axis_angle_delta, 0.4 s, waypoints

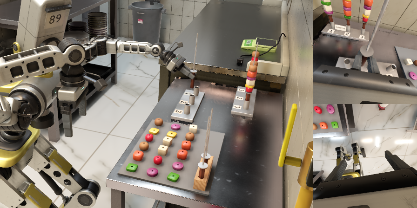R 279 -292 276, 0 0 -100, 0 -100 0, 110. L 587 453 141, 86 -20 -47, -23 -97 0, 17. Base. Camera 603 -1158 812, -10 88 -46, 99 14 5

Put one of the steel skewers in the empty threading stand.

right position: 0.0 0.0 0.0
left position: 2.1 5.0 -0.9; gripper: 1.0
base: 0.0 0.0 0.0
